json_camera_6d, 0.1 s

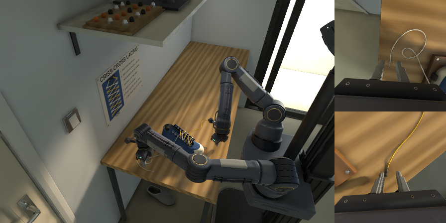R 316 187 1346, 9 56 82, 76 -58 30, 30. L -116 269 1176, 0 76 65, 33 -61 72, 30. Base. Camera 1047, 0 -76 -65
{"right": {"position": [0.316, 0.187, 1.346], "rotation": [-0.644, -0.596, 0.479, 0.759, -0.576, 0.304], "gripper": 0.030}, "left": {"position": [-0.116, 0.269, 1.176], "rotation": [-0.943, -0.216, 0.251, 0.331, -0.609, 0.721], "gripper": 0.030}, "base": [0.000, 0.000, 0.000]}

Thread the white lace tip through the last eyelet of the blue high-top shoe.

{"right": {"position": [0.316, 0.185, 1.344], "rotation": [-0.644, -0.596, 0.479, 0.759, -0.576, 0.304], "gripper": 0.030}, "left": {"position": [-0.114, 0.271, 1.179], "rotation": [-0.944, -0.216, 0.251, 0.331, -0.609, 0.721], "gripper": 0.024}, "base": [0.000, 0.000, 0.000]}
